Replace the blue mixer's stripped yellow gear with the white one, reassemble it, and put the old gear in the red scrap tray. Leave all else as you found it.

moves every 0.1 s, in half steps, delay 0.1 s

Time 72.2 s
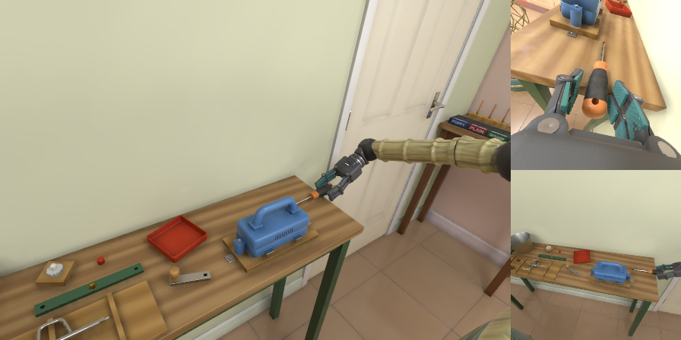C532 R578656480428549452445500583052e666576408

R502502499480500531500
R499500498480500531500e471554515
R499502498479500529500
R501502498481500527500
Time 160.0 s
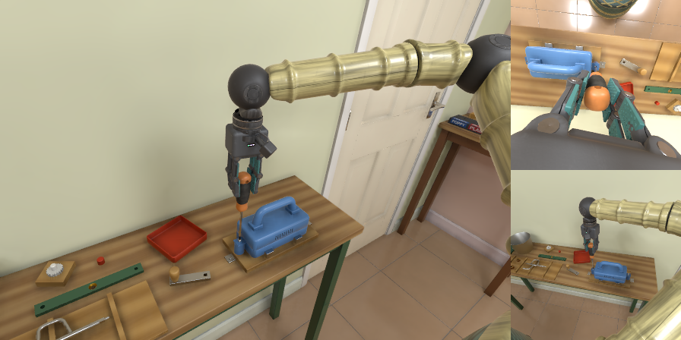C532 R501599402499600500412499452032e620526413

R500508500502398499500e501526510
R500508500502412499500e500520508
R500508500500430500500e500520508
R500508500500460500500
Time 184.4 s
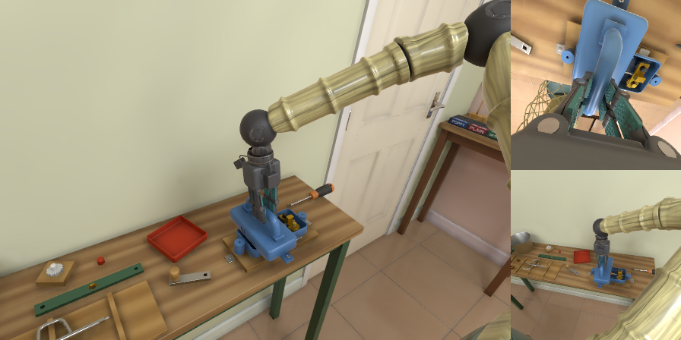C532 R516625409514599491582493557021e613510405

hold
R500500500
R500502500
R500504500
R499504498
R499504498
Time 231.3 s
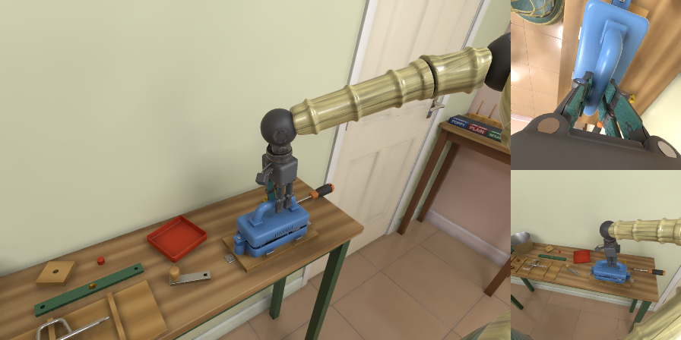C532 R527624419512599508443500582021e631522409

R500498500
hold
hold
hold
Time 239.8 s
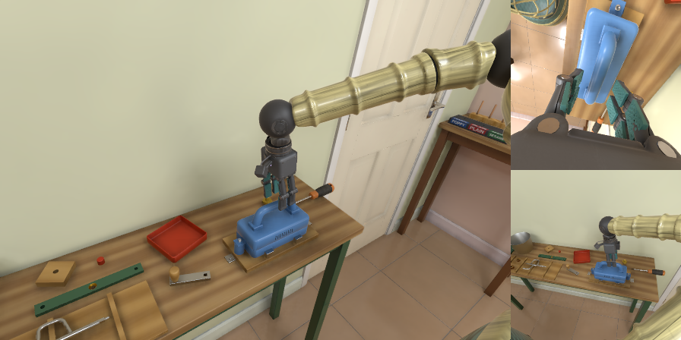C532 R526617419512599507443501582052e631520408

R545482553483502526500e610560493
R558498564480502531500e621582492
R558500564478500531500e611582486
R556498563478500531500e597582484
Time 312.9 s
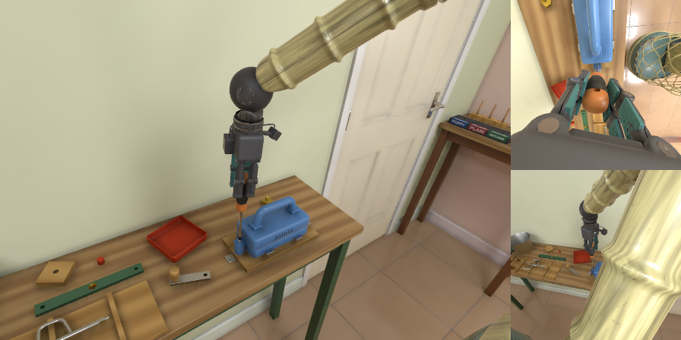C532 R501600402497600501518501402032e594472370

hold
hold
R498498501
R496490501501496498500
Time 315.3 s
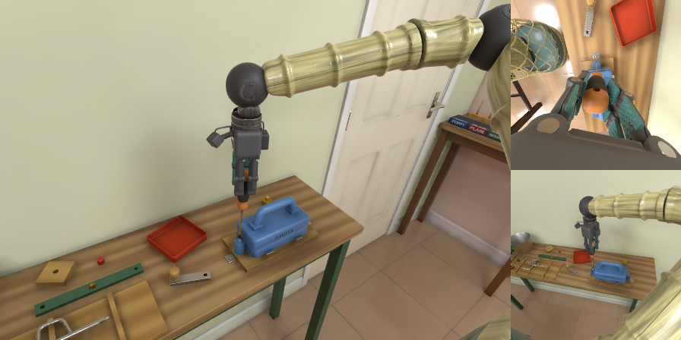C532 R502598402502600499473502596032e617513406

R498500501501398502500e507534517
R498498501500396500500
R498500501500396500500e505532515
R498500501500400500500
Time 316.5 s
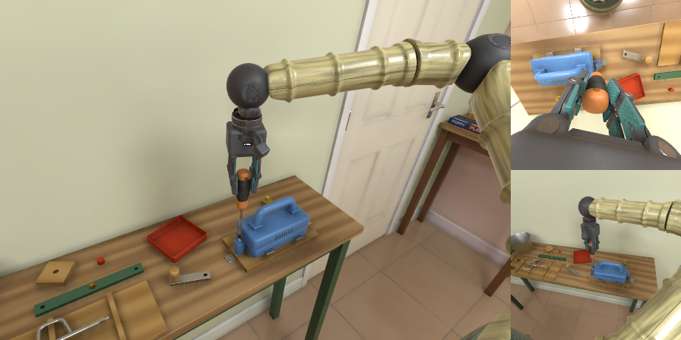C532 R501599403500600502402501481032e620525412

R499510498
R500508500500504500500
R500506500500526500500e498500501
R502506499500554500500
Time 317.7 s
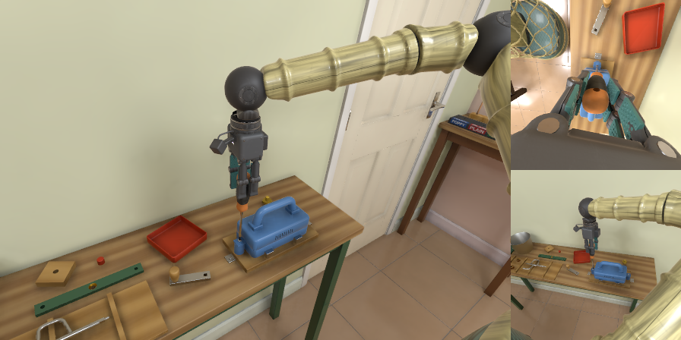C532 R502600402502600499468502595032e617515408

R496506499500606500500e495470483
R496506499500606500500
R496506501501606502500e492468479
R498506501501604502500
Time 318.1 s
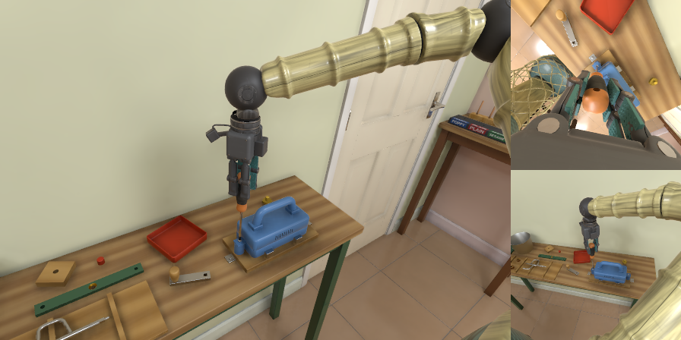C532 R501600402502600498544501590032e615508404

R498506501502604501500e490460474
R496506501502606501500
R496506501502606499500e484454467
R496506501502604499500
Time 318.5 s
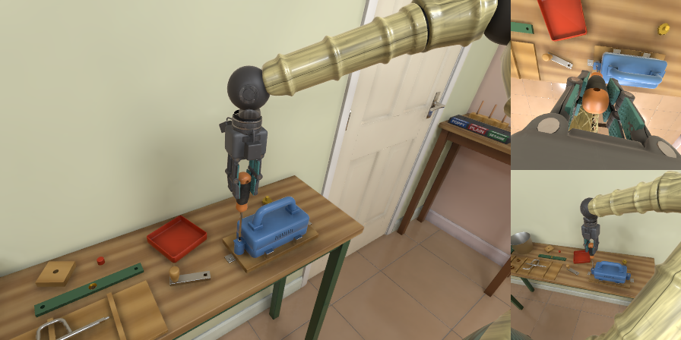C532 R501600402500600497594501533032e613499398

R499506502502604501500e477450459
R501506502502606501500
R499506502502606499500e466444448
R498506501504606499500e458444443
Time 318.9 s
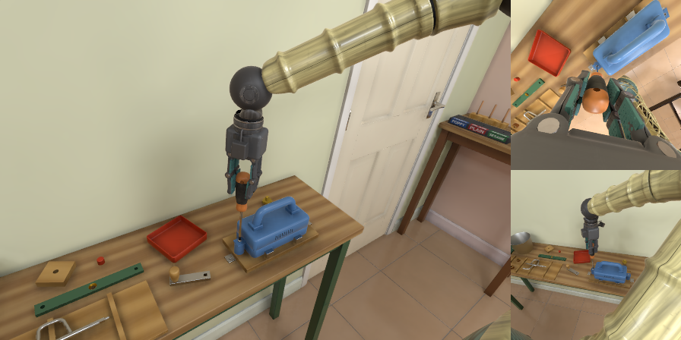C532 R501600402497600498590502457032e608489390

R498506501503606497500
R500506500504602499500e447444434
R502506499503588497500
R502506501501570498500
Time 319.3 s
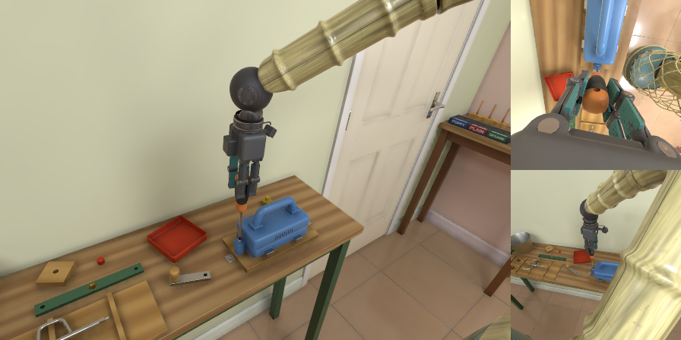C532 R501600402497600500536501407032e600478378

R501506502501540498500e471480471
hold
hold
hold
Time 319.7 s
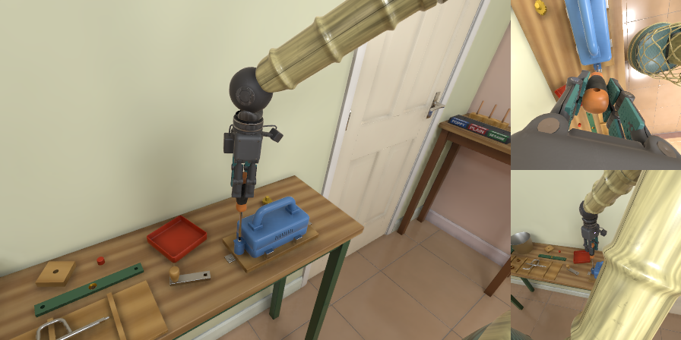C532 R501600402497600501512501401032e595473371

R498498501
R496490499501498498500
R496488499502474499500
R499492498502446501500e530522533
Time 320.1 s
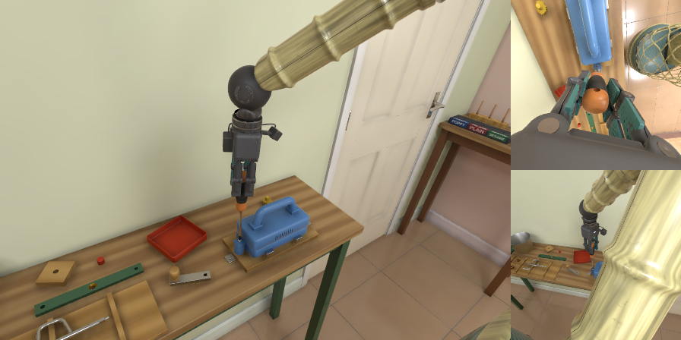C532 R500599402498600501515501401032e595473371

R501498498500422500500e543540554
R502500499498406501500
R499500498498398501500e547556561
R501498496501396502500e543558560
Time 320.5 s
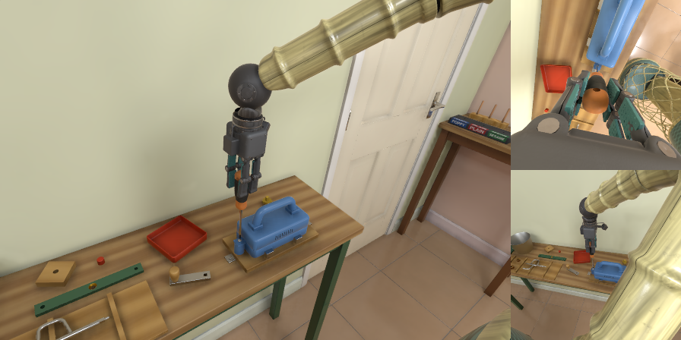C532 R500599402497600500570502428032e603480380

R501500496501396502500
R501500498500398500500e529554548
R502500499500396500500
R502500499500396500500e523552541
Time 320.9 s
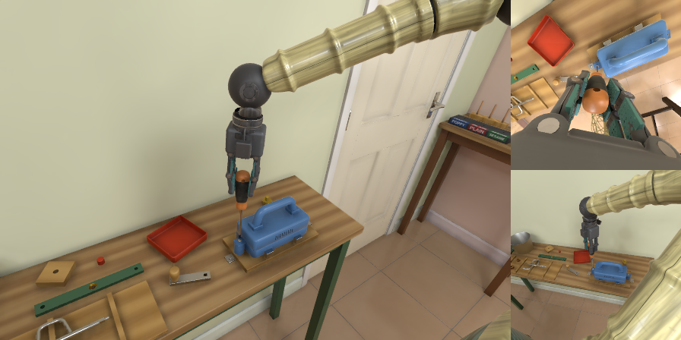C532 R501599401498600499600502499032e611492392

R502500499500398500500
R502500499500398500500e514548533
R499498498500396500500
R502500499500396500500e512544528
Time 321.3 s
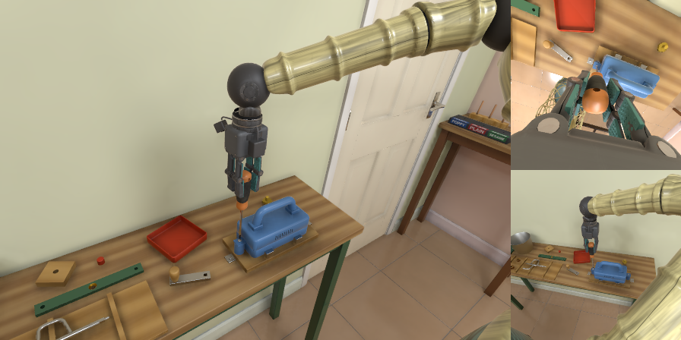C532 R501599401500600498572501569032e615502400

R502500499500396500500
R502500501500396500500e509540524
R501498502501398502500
R500500500500398500500e506534519
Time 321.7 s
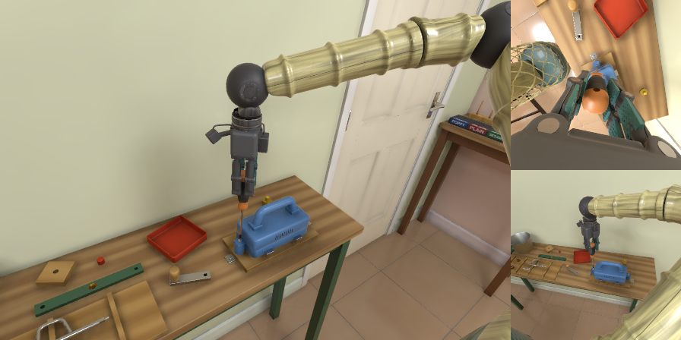C532 R502599402502600499502501600032e617511405

R500498500500396500500
R498500501500396500500e505530515
R498500501500398500500
R498500501500398500500e505532515
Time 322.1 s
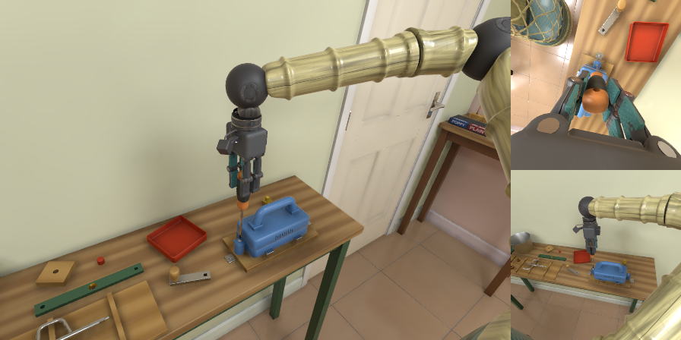C532 R502599402502600501431501573032e618518409

R498498501500396500500
R498500501500398500500e506530513
R498500501500412500500
R498498499500434500500
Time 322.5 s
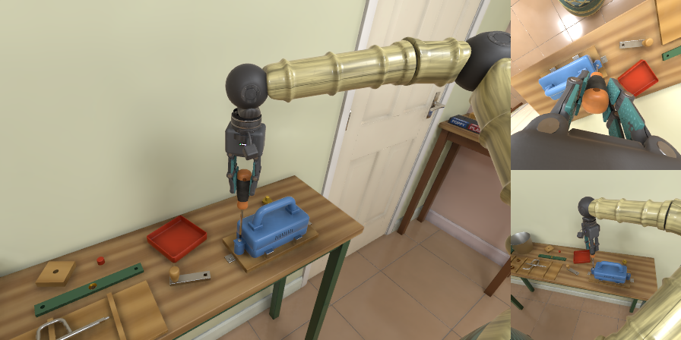C532 R502599402502600502400501505032e619524412

R498498499500462500500
hold
hold
hold
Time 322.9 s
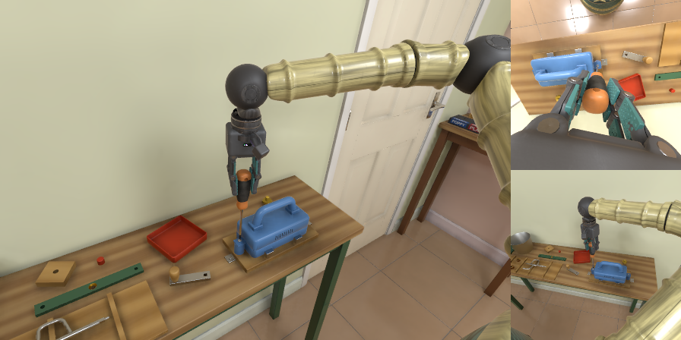C532 R501599402501600503402502481032e619526413

R500504500
R500508500
R499510498
R500508500500504500500
R502506499502526499500e501502502
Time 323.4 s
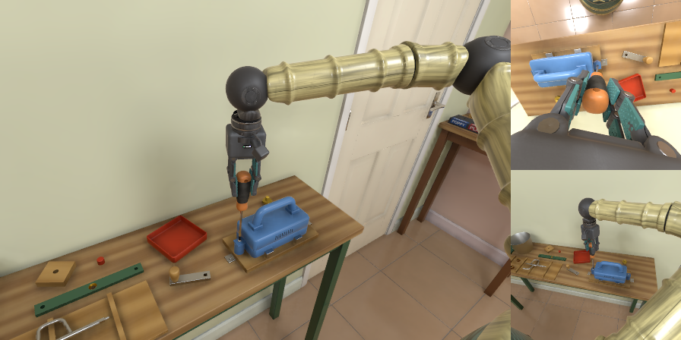C532 R501600402501600502402501482032e619527413

R501506498502554499500
R499506498500580500500
R499506498499596498500e495478491
R499506498499602498500
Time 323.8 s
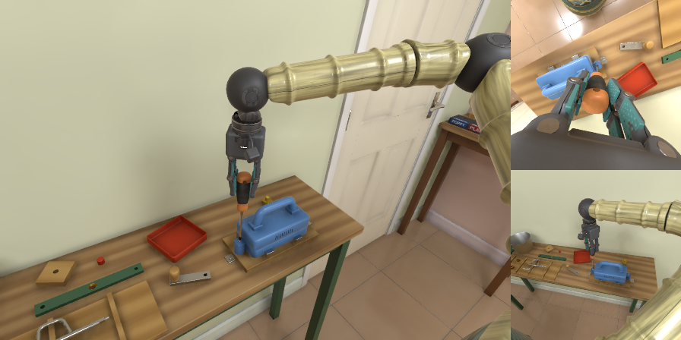C532 R502600402501600502402501518032e619524412

R499506498500604500500e495476489
R499506496500606500500
R497506497500606500500e494472487
R498506499500604500500
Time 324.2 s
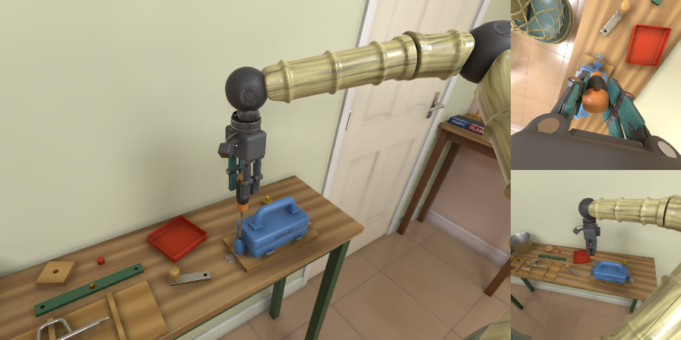C532 R502600402502600500442501581032e617518409

R496506499500604500500e494472485
R496506499500606500500
R496506499501606502500e494470481
R498506501502606501500
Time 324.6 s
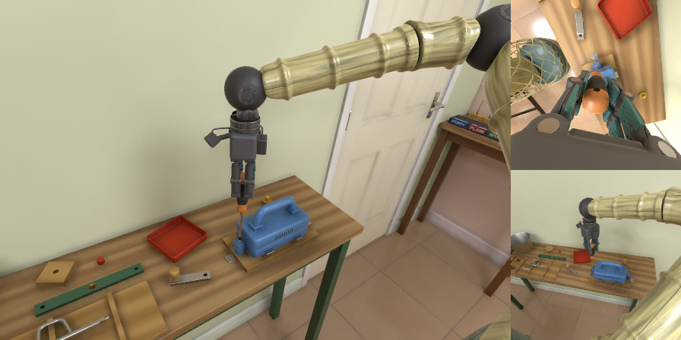C532 R501600402502600498516502599032e615511406

R498506501502604501500e496466478
R498506501502604501500
R497506503502606499500e488458474
R497506503502606499500
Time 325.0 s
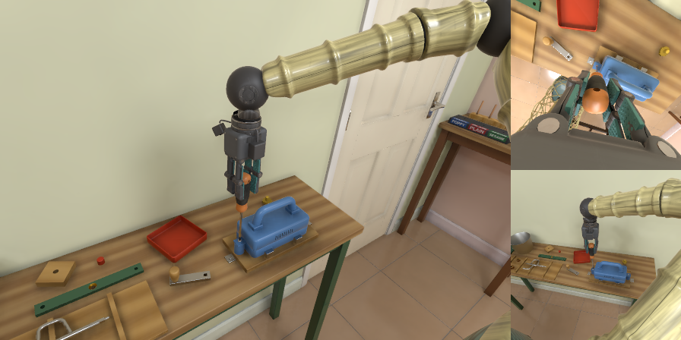C532 R501600402500600497581501559032e614504401

R499506502502606499500e484452465
R498506501502604499500
R500506500504604499500e474448455
R498506501504604499500
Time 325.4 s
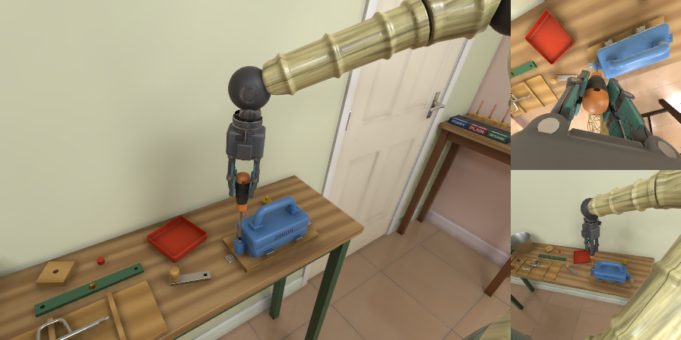C532 R501600402498600497599501485032e611494394

R501506502502606499500e463442446
R501506502502606499500e456442442
R500506500503604497500e451444439
R500506500503590497500
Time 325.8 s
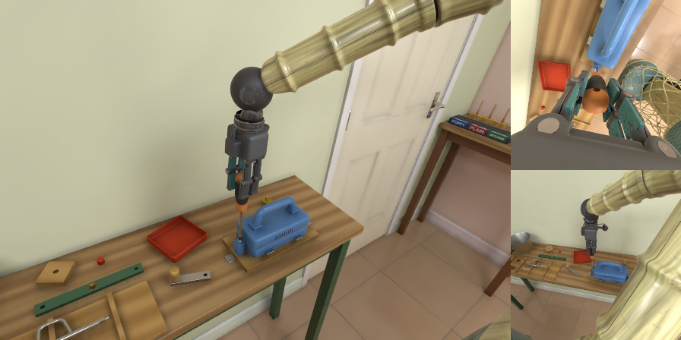C532 R501600402496600499560501420032e605483383

R500506500501568498500
R501506502501540498500
hold
hold
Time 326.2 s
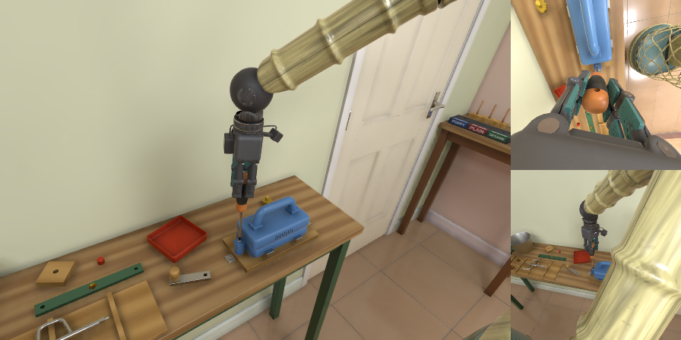C532 R501600402497600501513501401032e597475374

hold
R500498500
R498490499501496498500e502500499
R496488499501474498500e515510514
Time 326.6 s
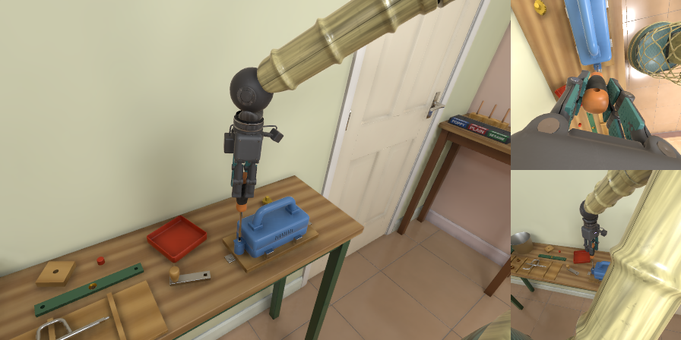C532 R501600402497600501512501401032e597474373

R498494499502446499500e529524533
R501498498501422502500
R501500498498406501500e546550557
R501500498498398501500
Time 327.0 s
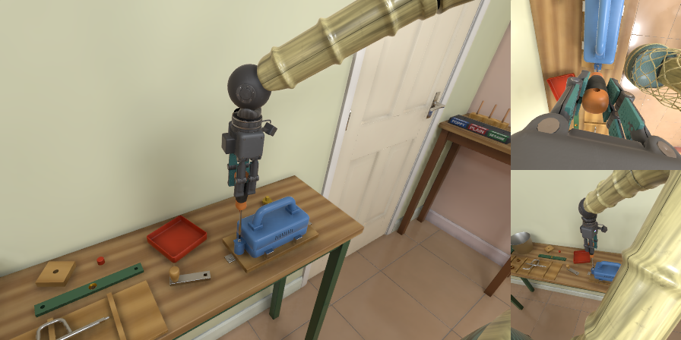C532 R500599402497600501547502412032e602479379

R499500498500396500500e538558558
R501498498500396500500
R501500498500396500500e528554546
R501500498500398500500
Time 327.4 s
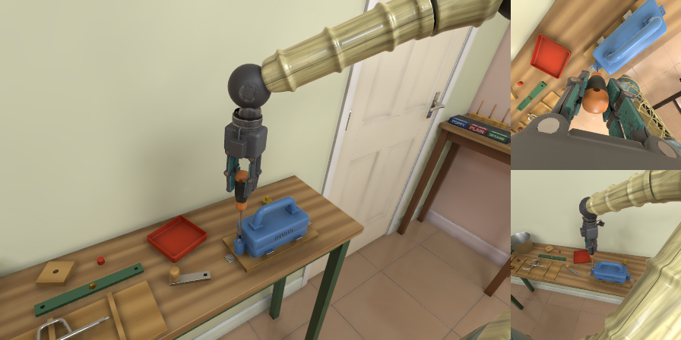C532 R501599401498600499595501470032e610491391

R502500499500398500500e521550537
R502498499500396500500
R502500499498396501500e516546533
R502500499500396500500
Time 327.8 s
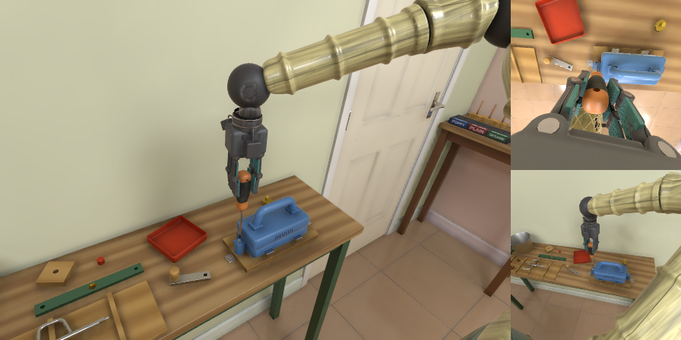C532 R501599401500600498589501546032e615501399

R502500499500396500500e510542526
R500498500500398500500
R501500502500398500500e509538522
R500500500500396500500
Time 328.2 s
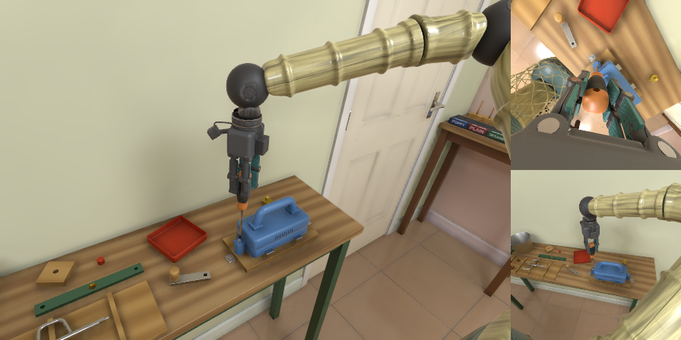C532 R502599402502600498531501595032e617510405

R500500500500396500500e508534519
R500500500500396500500
R501500502500396500500e506532515
R498498501500398500500
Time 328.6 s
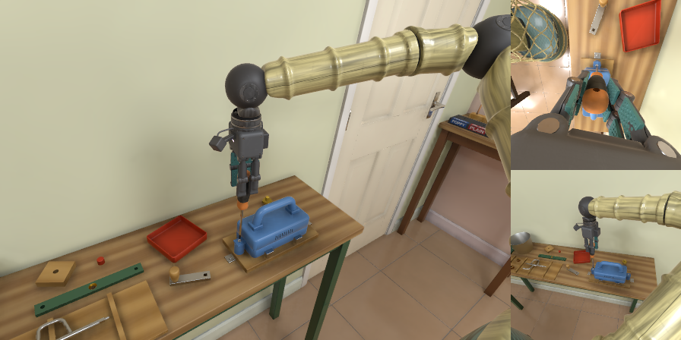C532 R502599402503600500455501589032e618518409

R498500501500396500500e506530515
R498498501501396502500
R498500501500400500500e506530513
R498498499500414500500
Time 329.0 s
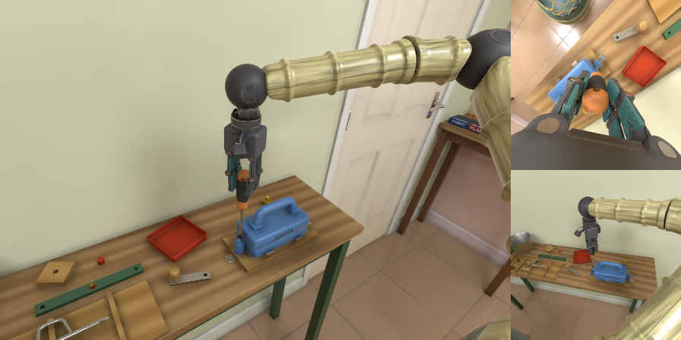C532 R502599402502600502405501532032e619524412

R498500499500432500500
R499498498500462500500
R499498498500488500500
hold
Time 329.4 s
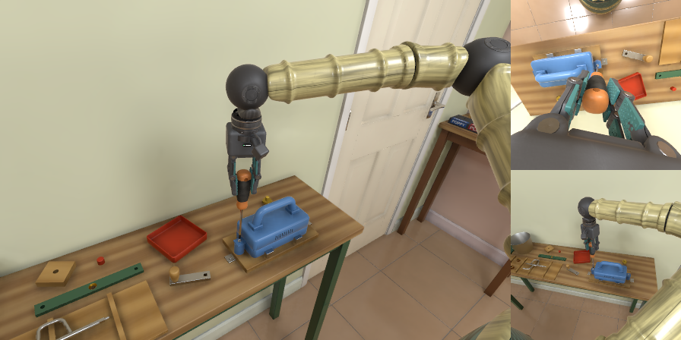C532 R501599402501600503402501482032e619527413

R500500500
hold
hold
R499504498
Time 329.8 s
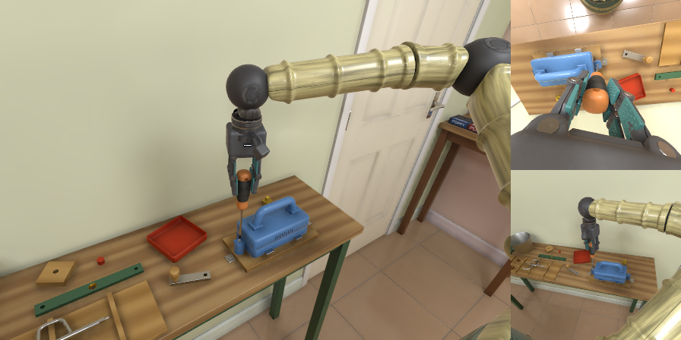C532 R501599403501600503402501482032e620527413

R499508498
R499510498
R500508500500504500500
R500506500500526500500e496502501
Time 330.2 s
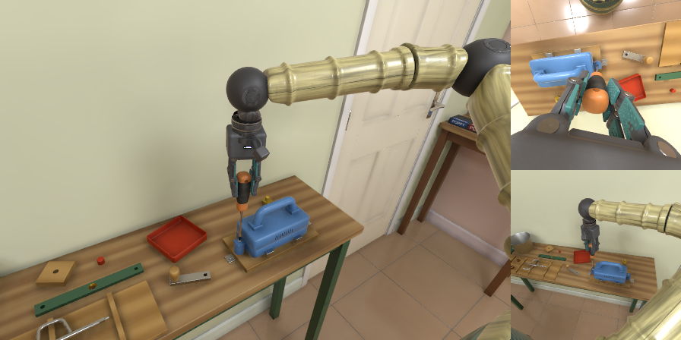C532 R501600402501600502402501482032e619528413

R500506500500552500500
R499506498499578498500e494482493
R499506498499596498500e491480492
R499506496500604500500
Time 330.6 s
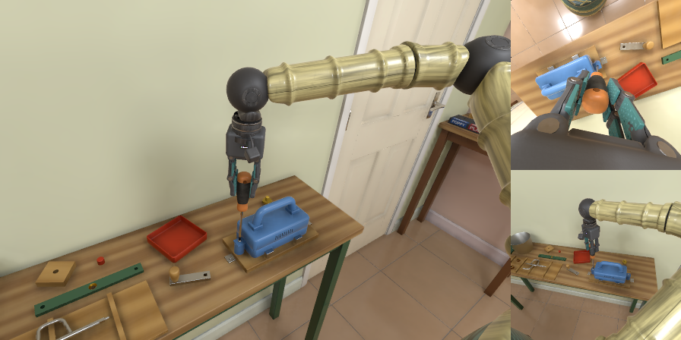C532 R502600402501600502402501517032e619526413

R499506496500606500500e495474489
R499506496500606500500
R498506499500604500500e495476489
R498506499500604500500
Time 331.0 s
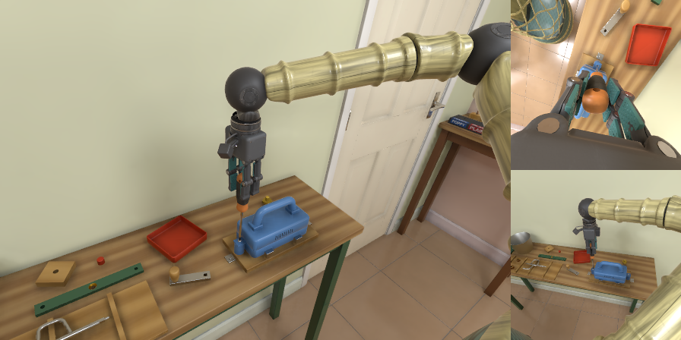C532 R502600402503600500442501582032e617519410

R496506499500606500500e496474487
R496506499500606500500
R496506501500604500500e495470483
R498506501501606502500
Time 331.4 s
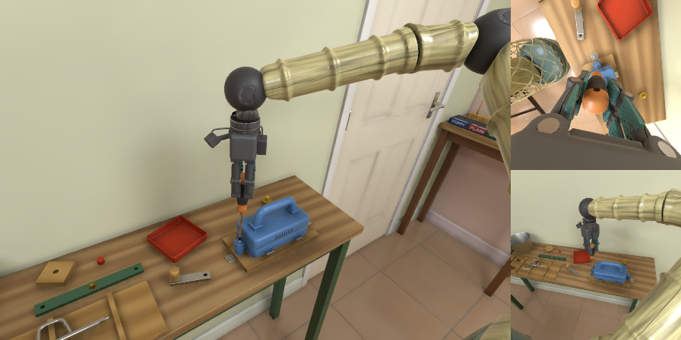C532 R501600402503600498516502599032e616513407

R498506501502600501500e496468480
R498506501502578501500
R498500501500496500500
hold
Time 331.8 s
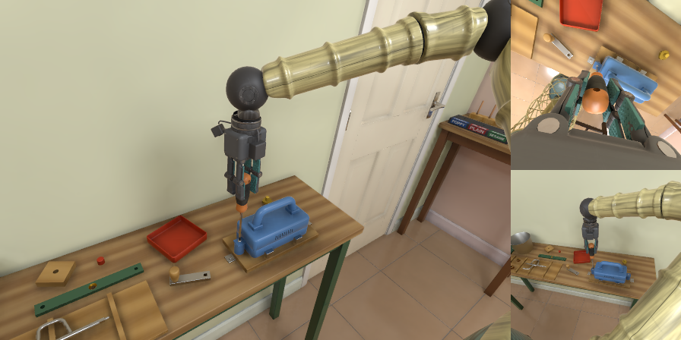C532 R501600401501600497575501567032e615507403

hold
hold
hold
R498480501
